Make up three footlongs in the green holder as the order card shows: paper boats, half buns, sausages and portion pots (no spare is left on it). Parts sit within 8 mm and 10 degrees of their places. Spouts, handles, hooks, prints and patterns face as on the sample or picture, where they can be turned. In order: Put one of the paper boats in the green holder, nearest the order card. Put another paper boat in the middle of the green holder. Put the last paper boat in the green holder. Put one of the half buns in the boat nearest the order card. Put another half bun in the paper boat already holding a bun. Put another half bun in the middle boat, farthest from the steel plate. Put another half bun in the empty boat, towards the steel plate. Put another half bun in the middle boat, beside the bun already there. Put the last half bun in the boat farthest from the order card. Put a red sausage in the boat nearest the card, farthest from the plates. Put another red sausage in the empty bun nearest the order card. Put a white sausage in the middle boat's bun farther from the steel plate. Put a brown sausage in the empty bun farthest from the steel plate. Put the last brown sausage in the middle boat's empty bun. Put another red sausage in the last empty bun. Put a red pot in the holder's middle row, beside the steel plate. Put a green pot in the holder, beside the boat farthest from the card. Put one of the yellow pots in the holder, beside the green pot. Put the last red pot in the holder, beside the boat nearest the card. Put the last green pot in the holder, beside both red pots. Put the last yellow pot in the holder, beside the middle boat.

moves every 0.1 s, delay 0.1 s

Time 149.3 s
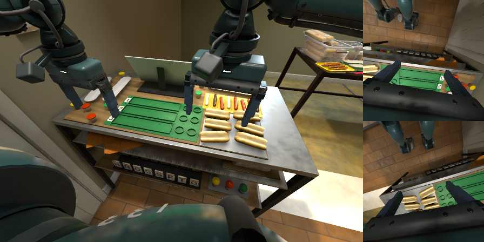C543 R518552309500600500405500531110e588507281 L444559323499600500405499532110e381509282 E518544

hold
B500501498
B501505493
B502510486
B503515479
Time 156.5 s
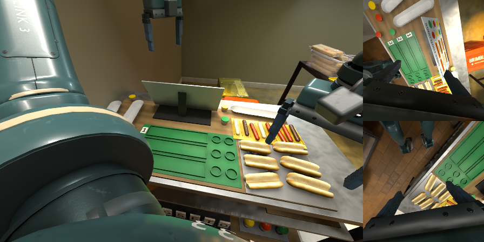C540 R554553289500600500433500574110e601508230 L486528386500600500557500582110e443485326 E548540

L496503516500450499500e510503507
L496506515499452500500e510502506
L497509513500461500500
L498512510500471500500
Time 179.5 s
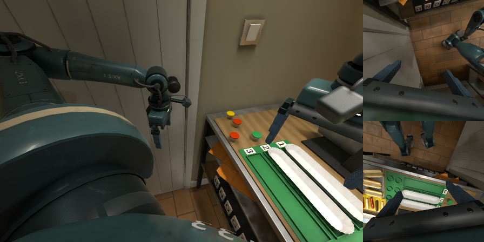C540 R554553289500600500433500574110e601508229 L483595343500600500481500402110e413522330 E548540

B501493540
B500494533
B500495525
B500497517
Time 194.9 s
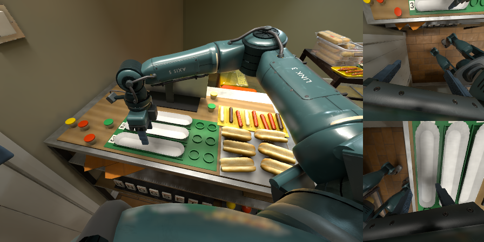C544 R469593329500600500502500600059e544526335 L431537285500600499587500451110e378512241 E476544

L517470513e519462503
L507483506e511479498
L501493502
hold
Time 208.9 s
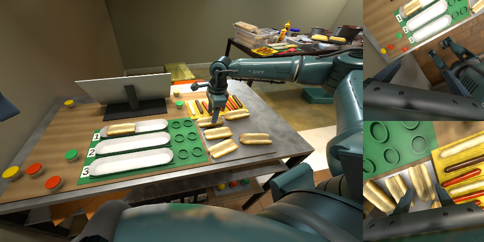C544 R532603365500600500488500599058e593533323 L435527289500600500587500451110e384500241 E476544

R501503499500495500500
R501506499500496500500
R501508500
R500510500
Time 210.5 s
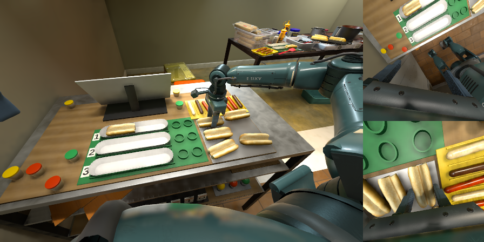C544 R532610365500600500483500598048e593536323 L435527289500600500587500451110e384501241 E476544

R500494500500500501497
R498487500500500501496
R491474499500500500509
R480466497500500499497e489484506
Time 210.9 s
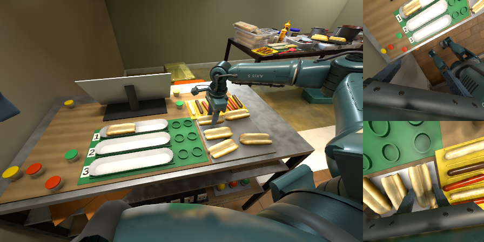C544 R531604365500600500483500598046e593534323 L435527289500600500587500451110e384501241 E476544

R461469496
R444479495500499500500
R433490494500499500496
R428498493500499500509
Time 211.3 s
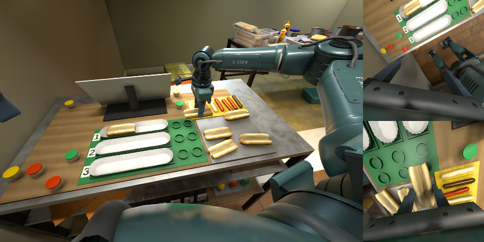C544 R505594362500600500482500598044e577529331 L435528289500600500587500451110e384501241 E476544

R427500493500499500497
R428500493500500500509e435499510
R430500493501500501500e436499504
R438501494
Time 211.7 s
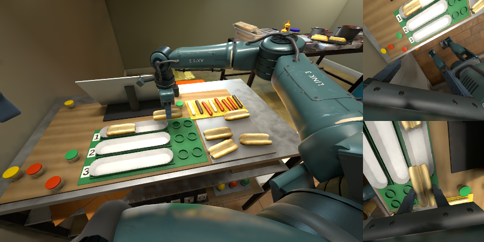C544 R474594358501600500481500598044e549529335 L435528289500600500587500451110e384500241 E476544

R455504495
R472506498
R488510500
R497512500
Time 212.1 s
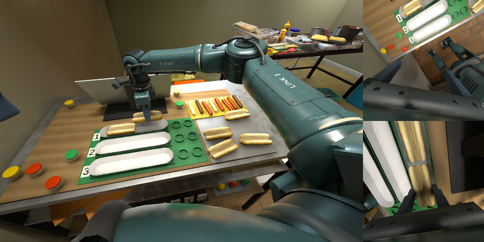C544 R463597357500600500481500598044e535531334 L435527289500600500587500451110e384500241 E476544

R501510500
R501505500
R500502501
hold
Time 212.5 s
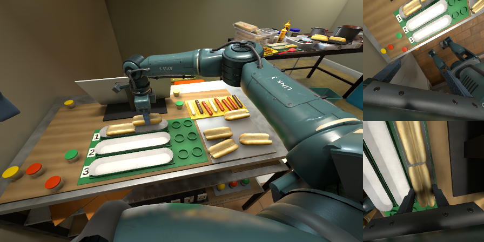C544 R463600357500600500481500598044e535533334 L435527289500600500587500451110e384501241 E476544

R500500500
hold
hold
R501501500500499500500
R501504500
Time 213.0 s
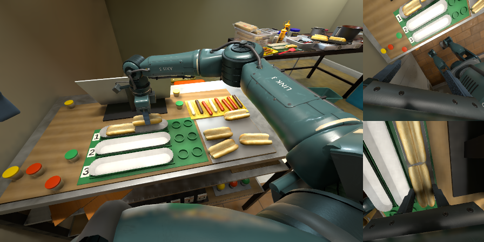C544 R464600357500600500480500598044e535533334 L435527289500600500587500451110e384500241 E476544

R501508501
R501511501
R501513500
R500513500
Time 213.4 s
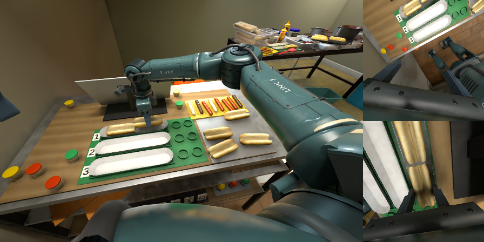C544 R464605357500600500480500598044e535535334 L435527289500600500587500451110e384500241 E476544

R500511500
R500508500
R500505500
R500502500500500500514
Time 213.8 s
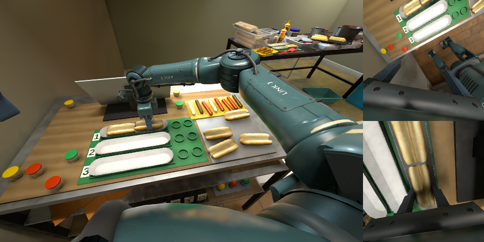C544 R464608357500600500480500598044e535537334 L435527289500600500587500451110e384500241 E476544

R500501500
hold
hold
hold
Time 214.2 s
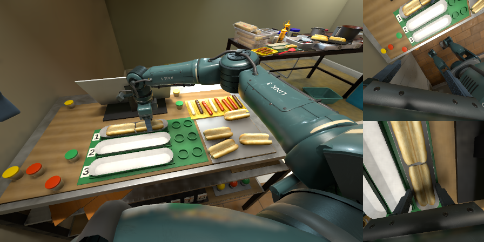C544 R464608357500600500480500598058e535537334 L435527289500600500587500451110e384500241 E476544

hold
R501494500
R503486501
R514478503500499500500
R528475505
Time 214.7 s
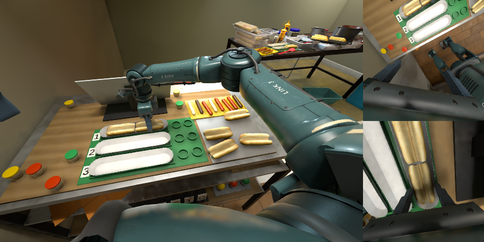C544 R465604358500600500480500598058e538534335 L435527289500600500587500451110e384501241 E476544

R546481509
R560492511
R568498513499499500500
R570500513e559495491
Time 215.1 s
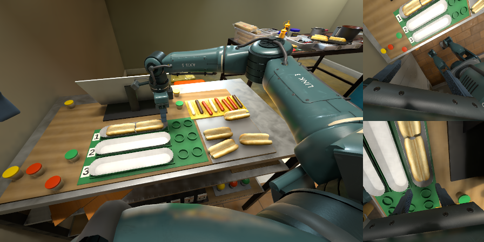C544 R487598362500600500479500598058e561531335 L435527289500600500587500451110e384501241 E476544

R570500513500499500500
R570500513500499499500
R570501513500499499500
R570501513499499500500
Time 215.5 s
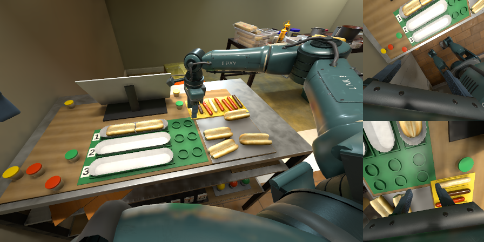C544 R521598369500600501477499597058e584531328 L435527289500600500587500451110e384501241 E476544

R570500513499499500500
R569500514
R566500513500499499500
R560501511e523500480
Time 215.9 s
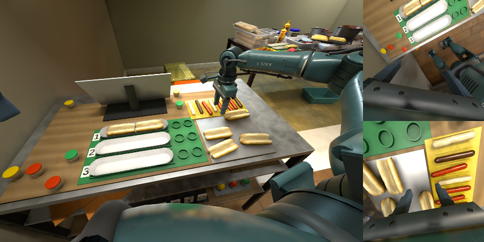C544 R551598375500600500476500597058e600534318 L435527289500600500587500451110e384501241 E476544

R544503508500499500500
R526506505
R512510503
R504512502
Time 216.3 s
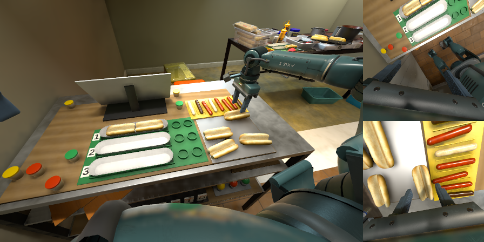C544 R565600378500600500475500597058e604534314 L435527289500600500587500451110e384501241 E476544

R500509501
R499506500
hold
hold
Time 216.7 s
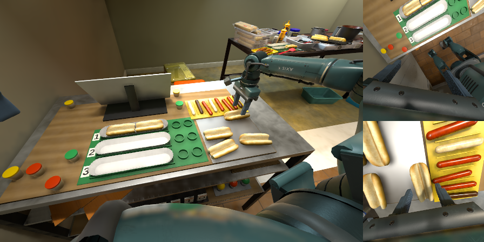C544 R565603378500600500475500597058e604535314 L435527289500600500587500451110e384500241 E476544

hold
R499500499
R498502498
R498504498
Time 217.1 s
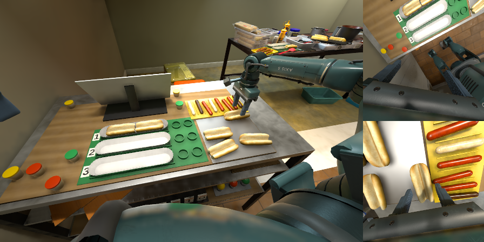C544 R564604377500600500475500597058e604535314 L435527289500600500587500451110e384500241 E476544

R498507498
R499509499
R499511500
R500510500
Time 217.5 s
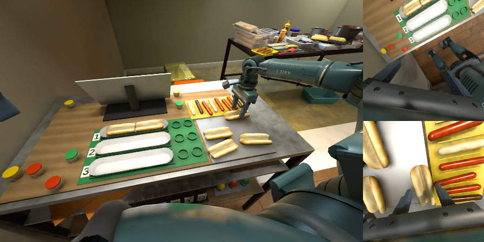C544 R564607377500600500475500597058e604536315 L435527289500600500587500451110e384500241 E476544

R500507500500500500497
R500503500500500500496
hold
R500500500500500500497
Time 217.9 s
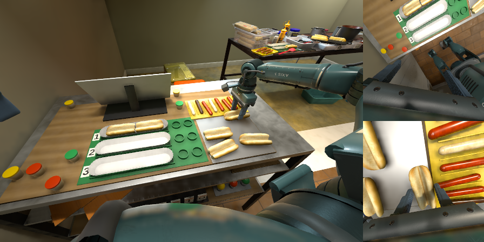C544 R564609377500600500475500597054e603536315 L435527289500600500587500451110e384500241 E476544

hold
R500500500500500500497
hold
hold
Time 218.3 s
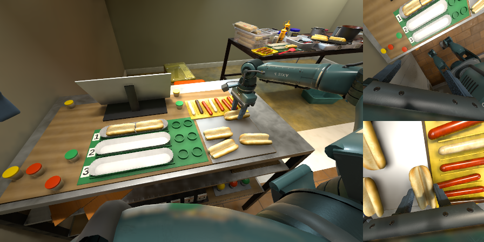C544 R564609377500600500475500597049e603536315 L435527289500600500587500451110e384500241 E476544

R500494500500500500497
R499486499
R492475497
R483467494
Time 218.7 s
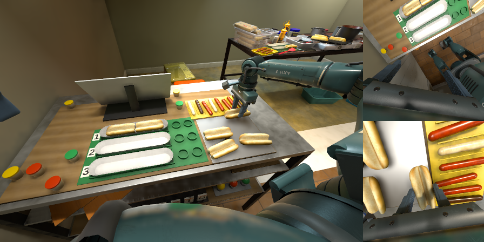C544 R562603376500600500475500597047e604535314 L435527289500600500587500451110e384500241 E476544

R467473488500500500497
R452484484500501500496
R443493481500501500509e481493516
R439498479500501500497e475491519
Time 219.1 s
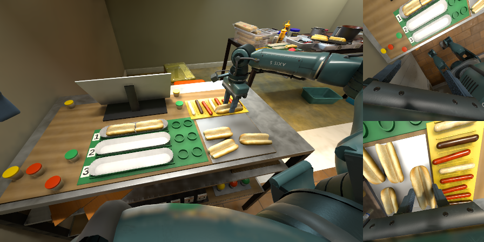C544 R540595368500600500476500597045e599533318 L435528289500600500587500451110e384501241 E476544

R438500478500500500496
R438501478500500500500
R450500482500501500497
R475500491
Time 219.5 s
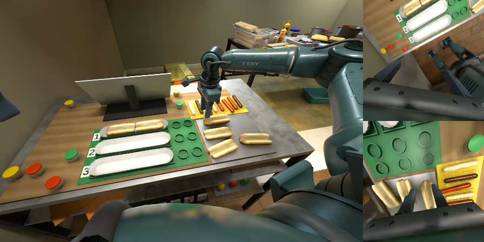C544 R518595360501600500477500597038e586530327 L435527289500600500587500451110e384501241 E476544

hold
hold
R504501501500500500521
R508501503
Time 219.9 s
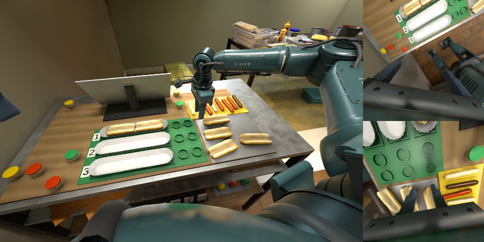C544 R518595360501600500477500597048e585530327 L435527289500600500587500451110e384501241 E476544

R520503507
R531506511
R537509513500501501500
R536511513
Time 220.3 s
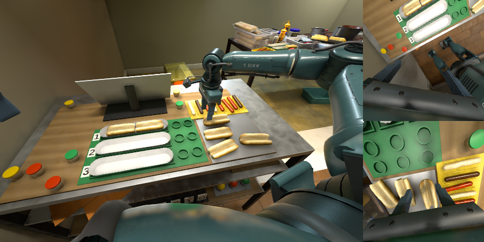C544 R529598364500600500478500597059e592532323 L435527289500600500587500451110e384501241 E476544

R528511510
R518511507
R509509504
R503507501
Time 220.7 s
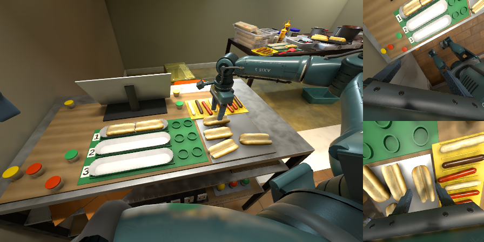C544 R538602368500600500478500597059e596534321 L435527289500600500587500451110e384501241 E476544

R500504500
R500502500
hold
hold
hold
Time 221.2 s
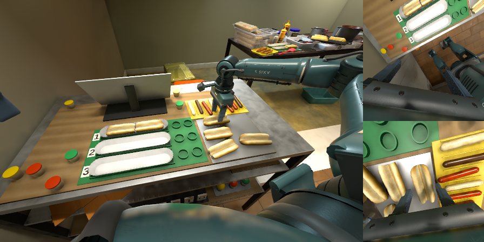C544 R538603368500600500478500597059e596535321 L435527289500600500587500451110e384501241 E476544

R500503500
R500506500500499500500
R500510500
R500513500
R500513500
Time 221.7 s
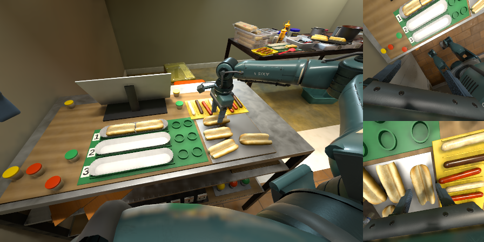C544 R538607368500600500477500597059e596536321 L435527289500600500587500451110e384501241 E476544

R500509500500500500497
R500504500500500500496
hold
R500499500500500500497
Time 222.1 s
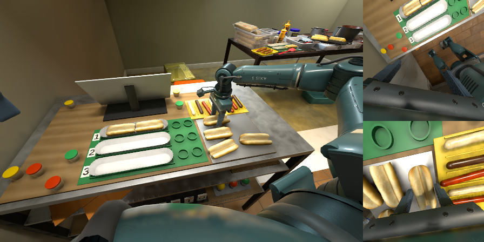C544 R538610368500600500477500597055e595537321 L435527289500600500587500451110e384501241 E476544

hold
R500500500500500500497
hold
hold
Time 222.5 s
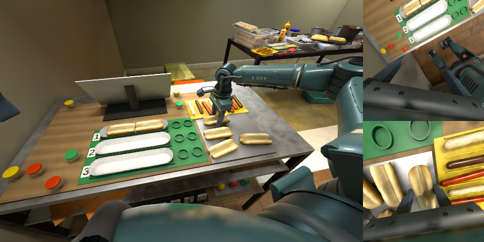C544 R538610368500600500477500597050e595537321 L435527289500600500587500451110e384501241 E476544

R500500500500500500497
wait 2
R499494500
R497487499500500500497
R488475496500500500496e495489503
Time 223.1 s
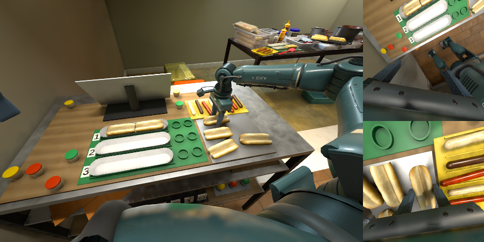C544 R538608368500600500477500597047e595536321 L435527289500600500587500451110e384501241 E476544

R476468491500500500509
R460473486500500500497
R448484482
R441493479499501500497
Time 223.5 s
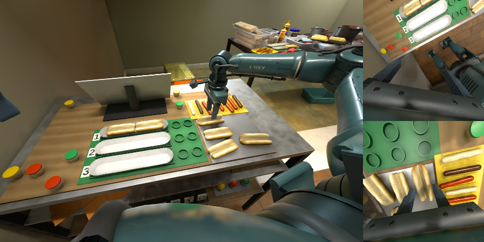C544 R525597363500600501477499597042e588531326 L435527289500600500587500451110e384501241 E476544

R451498483e465493516
R476501492500500500497e483495507
Re497498501
R501500500
